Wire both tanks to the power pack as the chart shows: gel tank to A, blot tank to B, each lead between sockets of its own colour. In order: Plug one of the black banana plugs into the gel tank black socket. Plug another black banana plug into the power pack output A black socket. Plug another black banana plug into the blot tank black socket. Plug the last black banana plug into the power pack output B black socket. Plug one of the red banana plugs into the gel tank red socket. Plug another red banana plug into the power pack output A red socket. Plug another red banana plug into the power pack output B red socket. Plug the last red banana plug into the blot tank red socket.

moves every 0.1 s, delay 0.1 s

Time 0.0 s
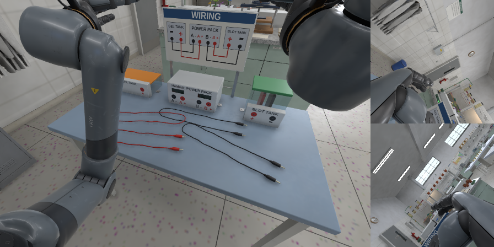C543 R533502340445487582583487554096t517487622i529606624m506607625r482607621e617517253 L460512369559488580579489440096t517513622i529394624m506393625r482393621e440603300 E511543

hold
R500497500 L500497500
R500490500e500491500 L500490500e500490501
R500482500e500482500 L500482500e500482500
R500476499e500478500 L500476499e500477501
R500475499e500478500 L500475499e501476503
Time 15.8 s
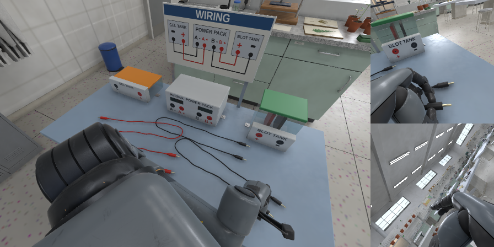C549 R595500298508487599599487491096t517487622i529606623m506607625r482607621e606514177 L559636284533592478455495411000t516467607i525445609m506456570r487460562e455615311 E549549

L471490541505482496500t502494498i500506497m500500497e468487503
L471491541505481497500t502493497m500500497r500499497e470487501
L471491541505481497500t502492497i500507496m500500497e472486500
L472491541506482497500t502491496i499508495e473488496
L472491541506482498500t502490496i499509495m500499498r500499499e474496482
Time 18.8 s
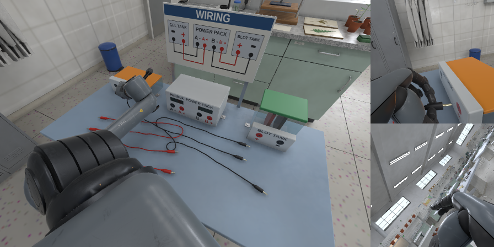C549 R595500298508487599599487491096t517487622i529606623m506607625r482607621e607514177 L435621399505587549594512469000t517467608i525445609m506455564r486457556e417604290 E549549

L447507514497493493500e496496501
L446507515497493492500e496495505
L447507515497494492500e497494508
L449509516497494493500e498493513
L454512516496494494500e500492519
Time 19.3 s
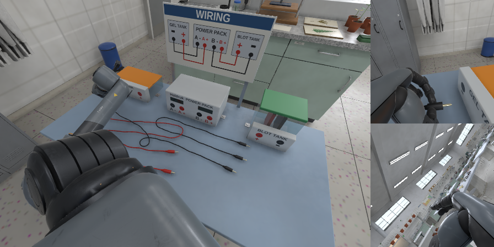C549 R595500298508487599599487491096t517487622i529606623m506607625r482607621e607514177 L406625407512589545598497480000t516467608i525445609m506455564r486457556e415601291 E549549

L470518516494495497500e503492522
L488520514493497500500
L497514508495499502500
hold
Lt504491496i499509495
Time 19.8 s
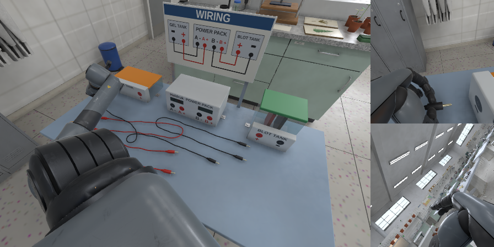C549 R595500298508487599599487491096t517487622i529606623m506607625r482607621e606514177 L395633413513592537599492486000t516467608i525445609m506455564r486457556e416597301 E549549

Lt504494497i500506496
Lt503495498i499505497
L504500507500501500500
L508500515499502500500
L509500518
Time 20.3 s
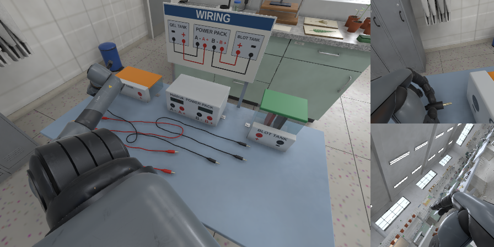C549 R595500298508487599599487491096t517487622i529606623m506607625r482607621e607514177 L397633415513592537599492485001t518467608i525445609m506455564r486457556e417597302 E549549

L509500516499501500500
L507499513
L505499509
L504499507
L503500505
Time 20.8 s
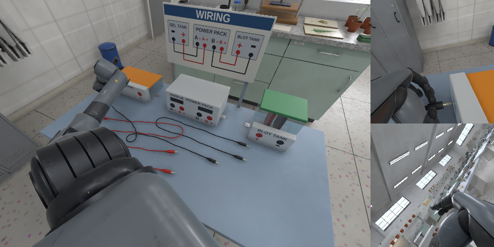C549 R595500298508487599599487491096t517487622i529606623m506607625r482607621e607514177 L400633422513593535598492484001t518467608i525445609m506455564r486457556e420596310 E549549

L502500503
L502500503
Lt502493497i499506496
Lt502492497i499507496
Lt503491496i499508495
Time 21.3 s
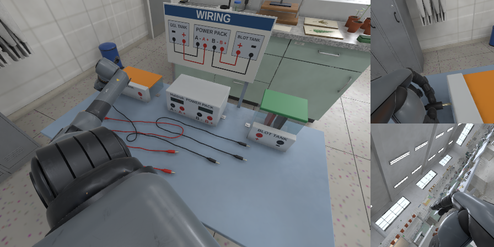C549 R595500298508487599599487491096t517487622i529606623m506607625r482607621e607515177 L401633424513593535598492484001t517467607i525445609m506455564r486457556e422595312 E549549

Lt503490496i499509495
R501500500 L502500502t503489495i499510494
L499500497
L496500490
R500500501 L491500482t503490496
L489499480t503493497i499507496e488502481
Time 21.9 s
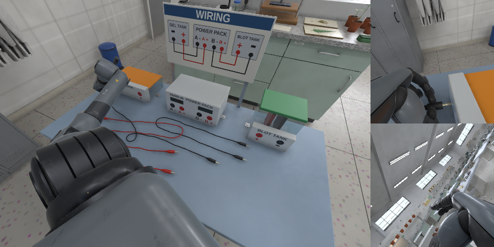C549 R595500298508487599599487491096t517487622i529606623m506607625r482607621e606515177 L400633422513592536598492484000t517467607i525445609m506455564r486457556e420596310 E549549

L492500486t503495498i500505497
L496500494
hold
hold
L501500500
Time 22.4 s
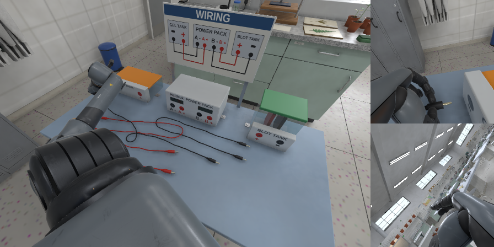C549 R595500298508487599599487491096t517487622i529606623m506607625r482607621e607514177 L397633416513592536598492484001t518467608i525445609m506455564r486457556e417597304 E549549

L501500502500502500500
L502501505499504501500
L503502509498505501500
L506501513498504501500
L506501513499502500500
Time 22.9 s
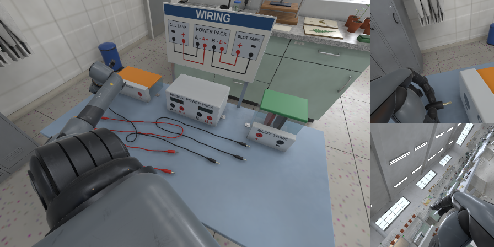C549 R595500298508487599599487491096t517487622i529606623m506607625r482607621e607514177 L398633418514593533597492479001t518467608i525445609m506455564r486457556e418596306 E549549

L505500510500501500500
R500500499 L504500507
L503499505
L502499504
L502500503
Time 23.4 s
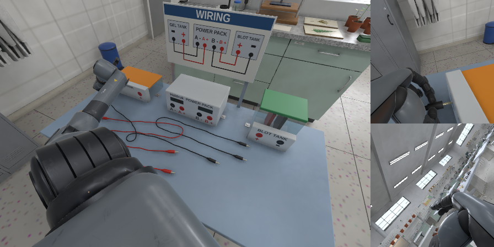C549 R595500298508487599599487491096t517487622i529606623m506607625r482607621e607514177 L400634423515594532597492477001t518467608i525445609m506455564r486457556e420595311 E549549

hold
hold
hold
L503500503502497499500t501494498i499506497r500501501
L505500506504494498500t501491496i499509495
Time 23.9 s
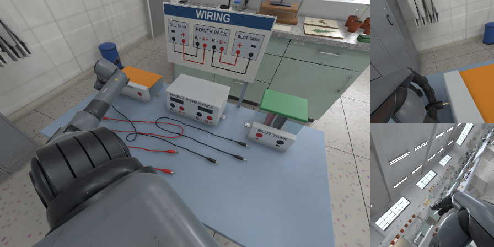C549 R595500298508487599599487491096t517487622i529606623m506607625r482607621e607514177 L401634424515593532597493477001t518467608i525445609m506455564r486457556e420594312 E549549

L507499507505493498500t502490496
L509499507506492498500t503488495i499511493
L508500507505492498500t504487494i499513492
L509499507504494498500t505486493i499515490
L510499509503496499500t506484492i499516489r500499499
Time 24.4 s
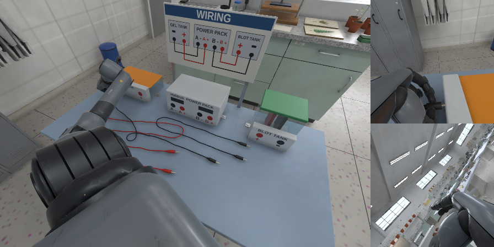C549 R595500298508487599599487491096t517487622i529606623m506607625r482607621e607515178 L403633427513590542599491490000t516466607i525444609m506455564r486458557e424597313 E549549

R502501501 L510499510t507483491i499518487
L511499511
L511499511500500500500t506483491i499518488
L511499511
R504502503
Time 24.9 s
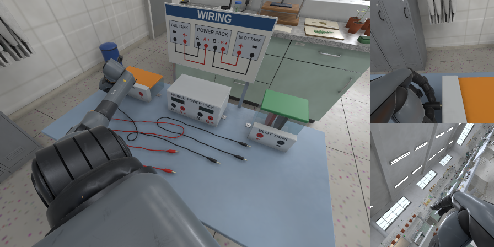C549 R595500298508487599599487491096t517487622i529606623m506607625r482607621e607515178 L405634428511589544599490495000t514464606i525444609m506455564r486457556e427597316 E549549

hold
hold
L504499503t507485492
R502501502 L501499501t506489495i499515491m500500502r500501502e495498497
L501499500t504500500i500502496m500500506r500501505
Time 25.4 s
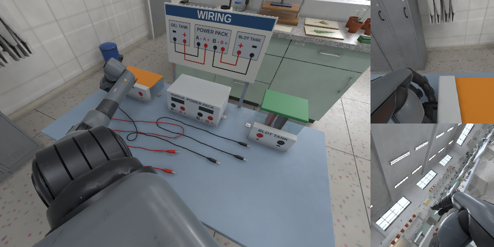C549 R595500298508487599599487491096t517487622i529606623m506607625r482607621e607515177 L405633429511589544599490495000t513463606i525444609m506455564r486457556e427597316 E549549

R501500501 L501499499t503508502i501492499m500501510r500503507
R500500501 L501498499t502511502i501490499m500501508r500501507
L499496497501500500500t503512502i501490500m500500505r500501506
R500500501 L498487491503501499500t502507501m500500503r500501505
R499500501 L502478485505503499500t503504500i500499501r500501503
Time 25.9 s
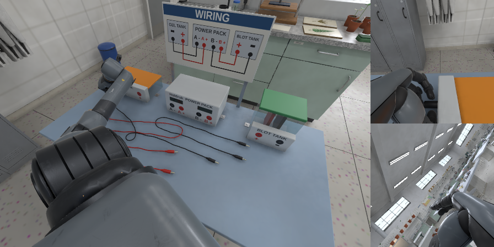C549 R595500298508487599599487491096t517487622i529606623m506607625r482607621e606514177 L404632427512589545599490494010t515472608i526434608m506456573r487459565e424597314 E549549

L517473480506507498500t501500499m500500501r500500501
L533473478507512498500t500499499e488508470
L542475479507515498500i500501500r500500499e490507471
L545477479506516497500e494507476
R500500500 L547479480505516497500e496506479
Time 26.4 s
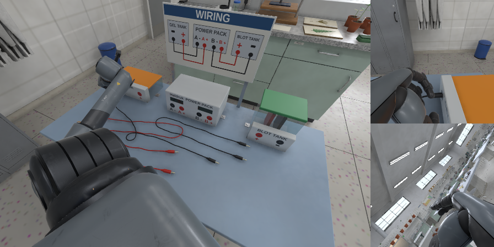C549 R595500299508487599599487491096t517487622i529606623m506607625r482607621e607514178 L416619418522582552597489477014t518475608i526433609m506456575r487460567e418601300 E549549

L548479480505516497500e497505482
R500500499 L549480480505517496500e498505484
L549481480505517495500e499504486
L548482479504517495500e499503487
L548483479504517495500e500503489
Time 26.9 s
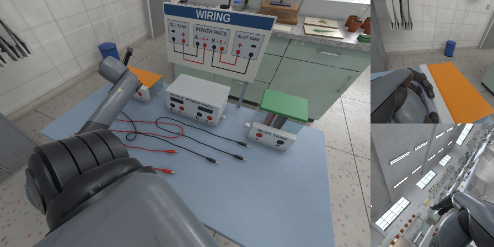C549 R595500298508487599599487491096t517487622i529606623m506607625r482607621e607514177 L442607407542575551585487448013t518475607i526433609m506456575r487460567e417603290 E549549

R500500500 L548484479504516495500e500503491
L548484479504516495500e501502494
L548484479504517494500e501502496
L548485480503517494500
L548485480503517494500
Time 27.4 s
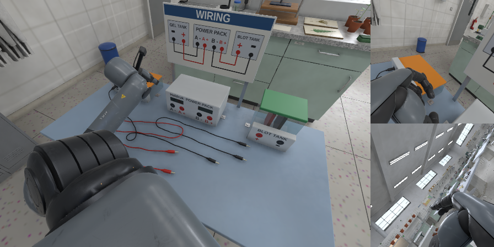C549 R595500298508487599599487491096t517487622i529606623m506607625r482607621e607515177 L469598395563566541564486425013t518475607i526433609m506456575r487460567e417605286 E549549

L547485480502517494500
L542487482502515494500
L534490485502512495500e502499505
L519495491
L506498497500502499500
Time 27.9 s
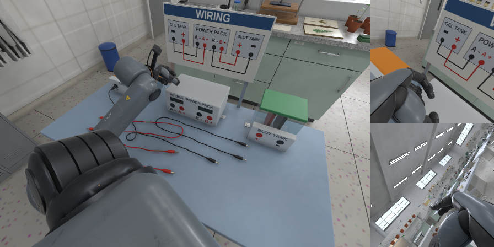C549 R595500298508487599599487491096t517487622i529606623m506607625r482607621e606514177 L493590385578558524539484409013t518475607i526433609m506456575r487460567e419606288 E549549

hold
hold
hold
L499499500501501501500
L498498501503501502500
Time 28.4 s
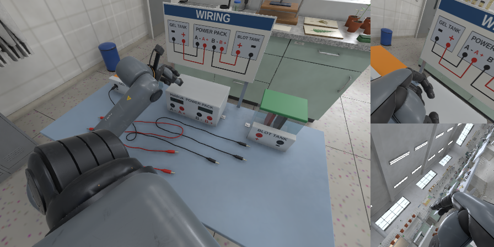C549 R595500298508487599599487491096t517487622i529606623m506607625r482607621e607515177 L495590384579557522537484409013t518475607i526433609m506456575r487460567e419606288 E549549

L497497503506501504500
L496495504509502507500e500501499
L494493505512504510500e501501498
L493492506514504512500e500500497
L491490507517504515500e498499496
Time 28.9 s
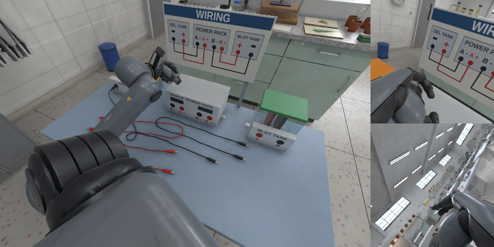C549 R595500298508487599599487491096t517487622i529606623m506607625r482607621e607515177 L493588386574562527534500406013t518475607i526433609m506456575r487460567e419606288 E549549

L490489507520505519500e498500496
L489487507523506522500e498500495
L488485507525506525500e498500494
L488482506527505529500e498500494
L488481505528504533500e498499494
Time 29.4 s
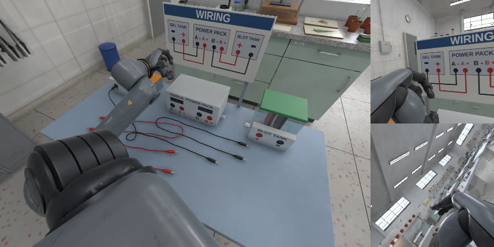C549 R595500298508487599599487491096t517487622i529606623m506607625r482607621e607515177 L486581391551572547515546413013t518475607i526433609m506456575r487460567e417605285 E549549

L488480504529504536500e498499493
L489478502531503539500e498500493
L490476500532502543500e498500493
L493475498533500546500e498499493
L496474495533499548500e498498492
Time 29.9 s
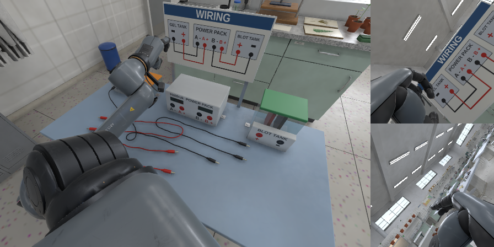C549 R595500298508487599599487491096t517487622i529606623m506607625r482607621e607514177 L478569394507556583461578451013t518475607i526433609m506456575r487460567e416604282 E549549

L500475491534498551500e497498492
L504475488535496553500e497499492
L509477485535495553500e498499492
L515481482536495554500e497498492
L520486479536495554500e497498492
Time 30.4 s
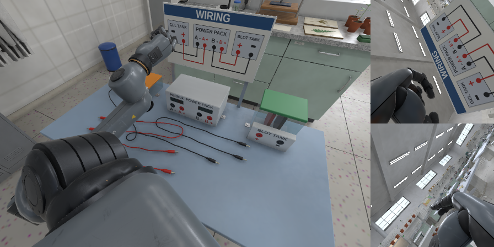C549 R595500298508487599599487491096t517487622i529606623m506607625r482607621e607515177 L478553389480484597405527484013t518475607i526433609m506456575r487460567e414603278 E549549

L524491477537495554500e497498492
L528497475537495552500e497497492
L530506474536496552500e497497493
L531514475535498550500e497497493
L531521475535499549500e498497493
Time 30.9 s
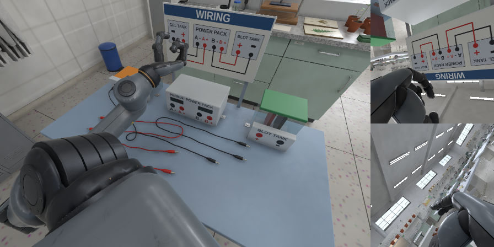C549 R595500298508487599599487491096t517487622i529606623m506607625r482607621e607514177 L496548373531424557429442461013t518475607i526433609m506456575r487460567e412601273 E549549

L530527475535501547500e498497493
L526533478532502545500e498497494
L521538480530503542500e498497495
L517541483528505539500e497497495
L513541485525506536500e497497496
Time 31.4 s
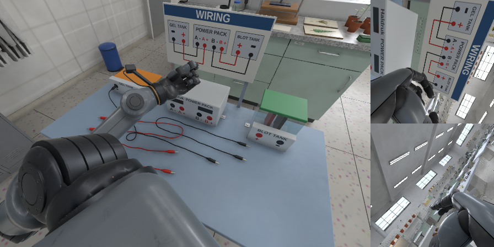C549 R595500298508487599599487491096t517487622i529606623m506607625r482607621e607514177 L512567359588455514482439423013t518475607i526433609m506456575r487460567e411600269 E549549

L509540486523507534500e498497496
L505539488520507531500e498497496
L501535491517507527500e497497497
L499532492514507523500e497497498
L498527494511506519500e498498498
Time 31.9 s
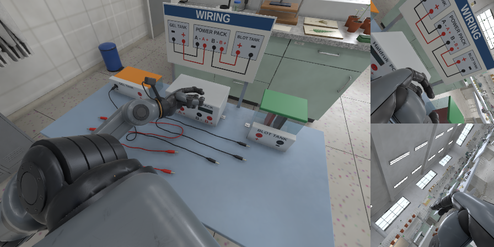C549 R595500298508487599599487491096t517487622i529606623m506607625r482607621e607515177 L516588352600506496498465406013t518475607i526433609m506456575r487460567e411599267 E549549

L497522496509505516500e499499499
L497517497507504512500e499499499
L498511498504502508500e499499499
L499505499502501504500
hold
